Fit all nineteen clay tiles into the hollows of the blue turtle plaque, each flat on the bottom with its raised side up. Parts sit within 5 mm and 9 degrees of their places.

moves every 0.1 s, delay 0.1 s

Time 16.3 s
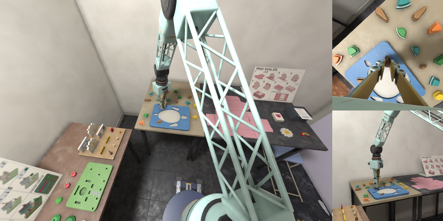C550 R493690424500600500581500559019e514509359

R500505501
R500504500
R500505499
R500504499
R500505500
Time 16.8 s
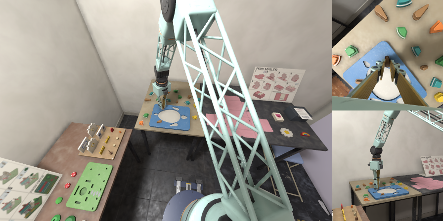C550 R493692424500600500581500559019e514510360

R500504500
R501504500
R501503500
R500502500500500500510
R500501500500500499508
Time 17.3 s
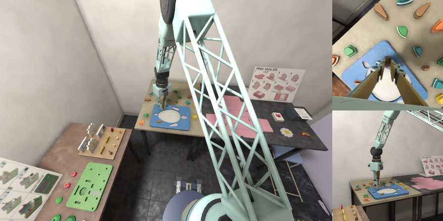C550 R493694424500600500581500559019e514512361

hold
hold
hold
hold
R500496500
R500491500
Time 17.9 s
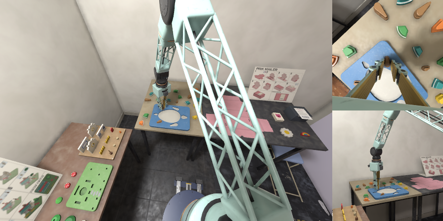C550 R493695424500600500581500559027e514512361

R500486500
R500485500
R502488502500502500500
R507492505500504500500
R518498512500510500500
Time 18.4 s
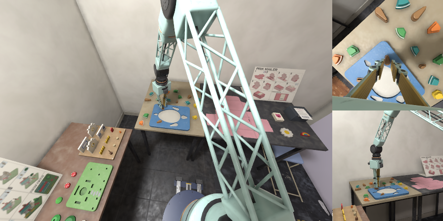C550 R494689424500600500581500558027e515508359

R529502519500517500500
R540505527500524501500
R547505532500528501500
R549505533500528500500
R546506531500526499500
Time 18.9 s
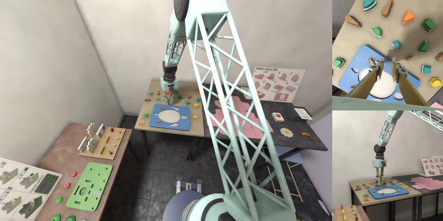C550 R509689435499600500596501528027e526512364

R537506525501522499500
R527505518502516499500
R515503510502509499500
R507501505501504499500
R502501501
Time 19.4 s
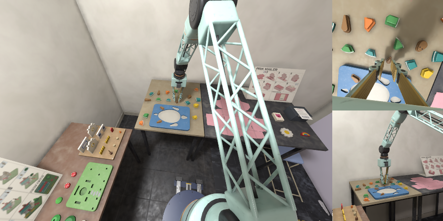C550 R526692447499600499600501494027e538518370

R500501500501500499500
hold
hold
R500504500
R499509499500501500500
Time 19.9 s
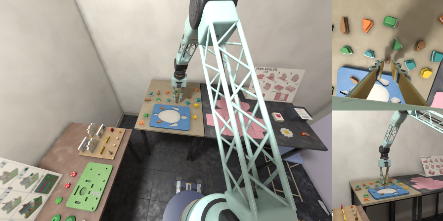C550 R527692447500600500600500493027e537518370

R499512499
R499512500
R500509500
R500506500500500500483
hold
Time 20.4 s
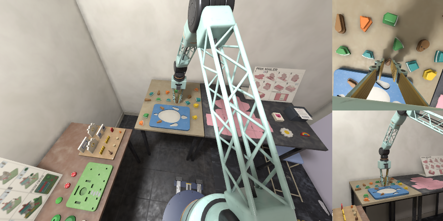C550 R527697447500600500600500492027e537521372

hold
hold
hold
hold
R500499500500500500497
R500495500
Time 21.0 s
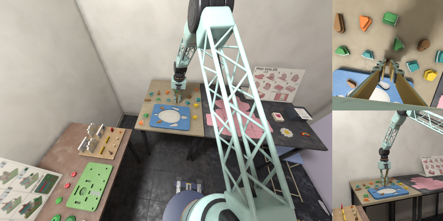C550 R527698447500600500600500492013e537522372

R500489500
R498485498500498500500
R495484496500494500500
R487487490500486500500
R479488484500477500500
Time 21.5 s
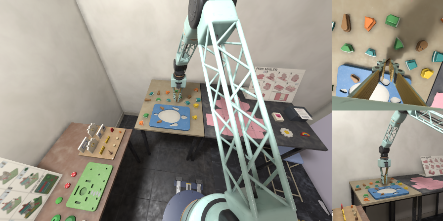C550 R525691446500600500600500498013e537518370

R471491476499468500500
R466493471499462499500
R463495469499459500500
R462496468499459500500
R463497469499458500500
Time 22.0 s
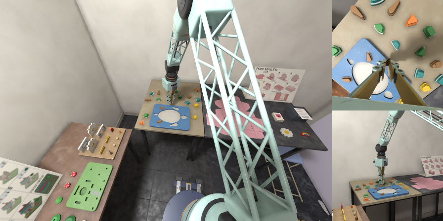C550 R511688434500600501586499551013e527509363

R462496469499458500500
R463499469499458500500
R463502469498459501500
R465504470498461501500
R468505473499464501500
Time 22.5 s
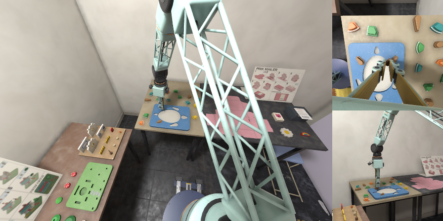C550 R490687416501600501520499598013e513504355

R474505478499471501500
R481505484499479501500
R489504491499488501500
R495502495499494501500
R499501499
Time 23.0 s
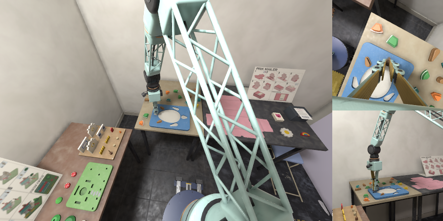C550 R479689407500600501479499598013e504503351

R500500500
hold
hold
hold
R500502500500501500500
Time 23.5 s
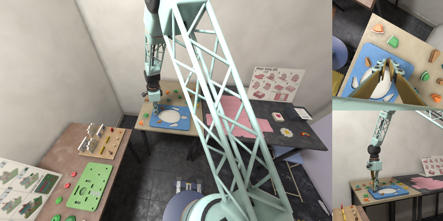C550 R479689407500600500479500598013e504503351

R501504500500502500500
R501506500
R500506500
R500505500
R500504500
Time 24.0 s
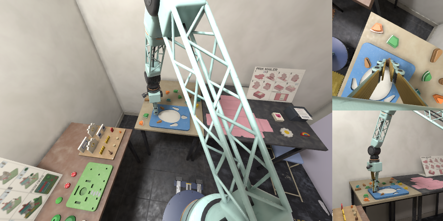C550 R479692407500600500480500598013e503505352

R500504500
R500504500
R500504500
R500504500
R500504500
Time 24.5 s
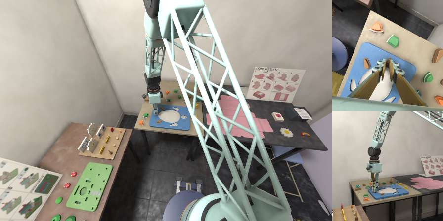C550 R479694407500600500480500598013e503506353

R500503500500500500508
hold
hold
hold
hold
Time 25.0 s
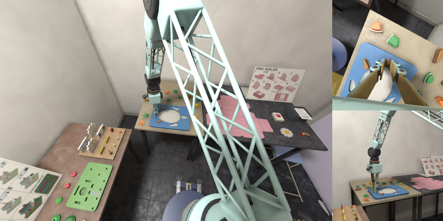C550 R479695407500600500480500598021e503507354

hold
R500496500
R500491500
R500486500
R500485500500500500516
R498486503
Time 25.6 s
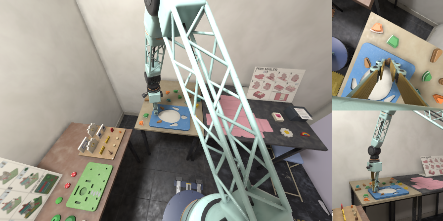C550 R479691406500600500480500598021e503505352

R496489507
R490496519
R484501531500501500500
R477504544
R473503551500502500500
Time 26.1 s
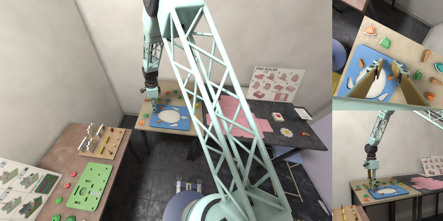C550 R474688416500600500481500598037e503506352

R470504556
R470506556501502500500
R472506553502502501500
R474507549503502501500
R479506539
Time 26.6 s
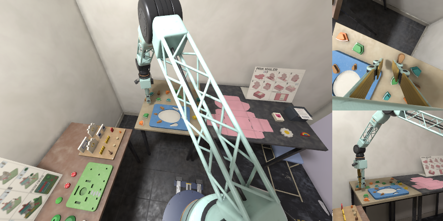C550 R460690443501600497485503599037e496526363

R483506529
R490504517
R495502509
R498501503
hold
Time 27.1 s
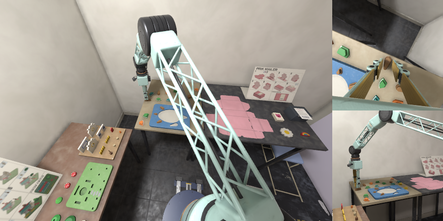C550 R454692454501600499485501599037e493538368

hold
R500500500
R500501500
R500505499
R499508499
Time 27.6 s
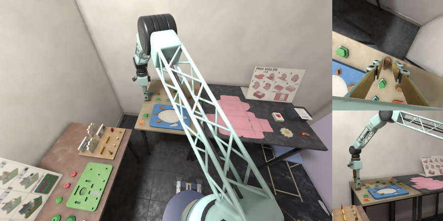C550 R453692454500600500485500599037e493538368

R499511499
R499511500
R500509500
R500505501500501500483
R500502500
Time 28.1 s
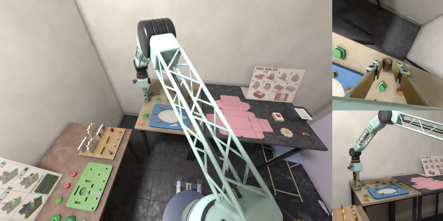C550 R453697454500600500485500599037e493541369

hold
hold
R500499500
R500495501
R500489500
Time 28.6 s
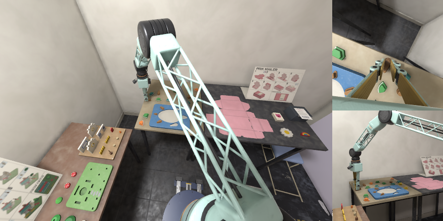C550 R453697454500600500486500599023e493541369

R502485498500502500500
R505483494500506500500
R513485485500516500500
R521488476499526500500
R530491466499535500500
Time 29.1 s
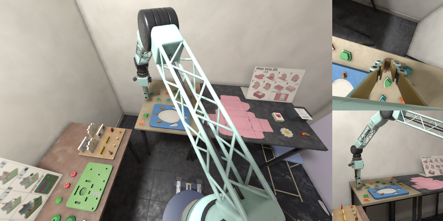C550 R456690451500600501497499600023e495533366

R535493461498541500500
R537495459498544500500
R536495459497544499500
R536497459497544499500
R537497459497545499500
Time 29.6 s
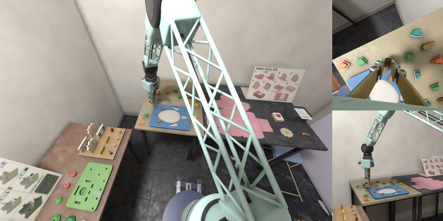C550 R473687432498600502564499577023e504514359

R538497458498546499500
R538496458497545499500
R538497457497545499500
R538500458497546499500
R537502458498546499500
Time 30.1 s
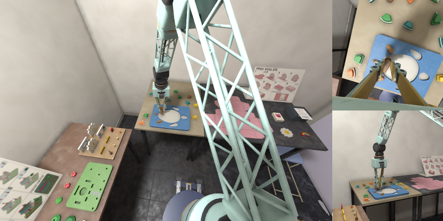C550 R492685411499600502600501506023e513499352

R538504458498545499500
R537504459498544499500
R535506460498543499500
R532506464497539499500
R525505472498531499500
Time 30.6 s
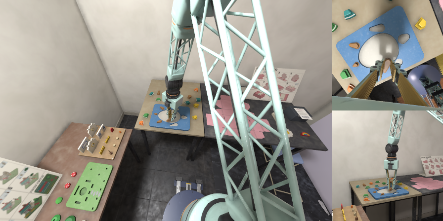C550 R513687387499600502567502426023e523492348

R518504480498521499500
R509503489498512499500
R504502495499505499500
R501501499499502499500
hold
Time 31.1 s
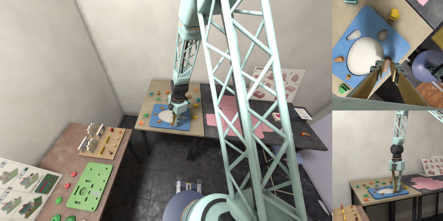C550 R520689380500600500544500410023e528491348

hold
hold
R500501501
R500503501500501500500
R501505501500502500500
R501505500
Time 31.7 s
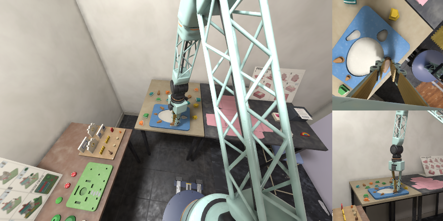C550 R520690380500600500543499410023e527491349

R500505500501501500500
R500504500
R500504500
R500504500
R500505500
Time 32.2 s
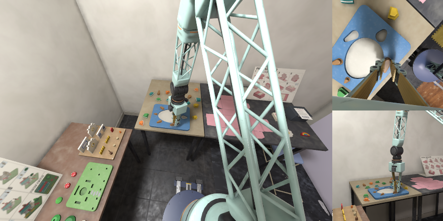C550 R520692380500600500541500409023e527493351

R500505500
R500504500
R500503500
R500502500500500500510
R500501500500500500508
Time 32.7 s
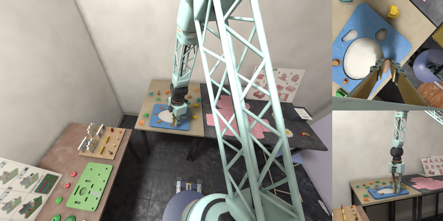C550 R520694380500600500541500409023e527495352

hold
hold
hold
hold
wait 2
R500495500
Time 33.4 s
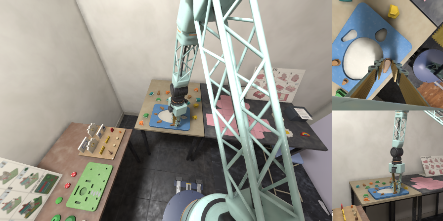C550 R520695380500600500541500409031e527495352

R500491500
R500486500
R500485501500500500514
R501486503
R503490507
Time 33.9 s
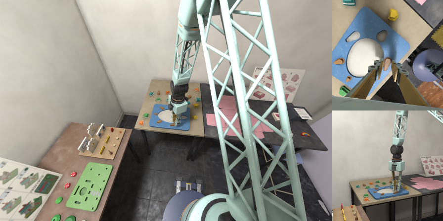C550 R520689380500600501541500409036e527491349

R509496519499498500500
R515498532
R522501545500497500500
R525501553500496500500
R527500557501496500500
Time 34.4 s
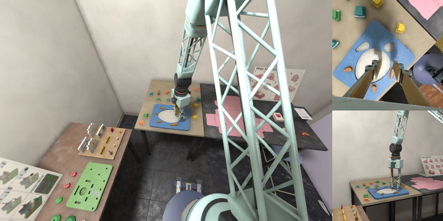C550 R527687395500600499545499411045e534492351

R527500558501497500500
R527501558502497500500
R527503558502496499500
R527504557502496499500
R527504558502496499500
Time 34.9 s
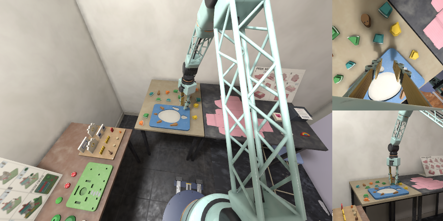C550 R541687425499600498551498414045e545503361

R528505559503497499500
R527506558503496499500
R525506555503496499500
R523506551503497500500
R518506541503498500500
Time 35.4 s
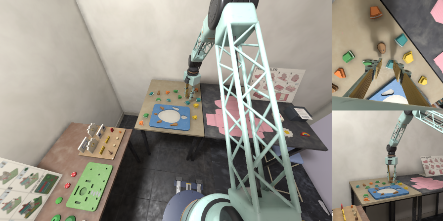C550 R554689455500600497557498418045e554519372

R514506530503498499500
R508505517
R503503509
hold
hold
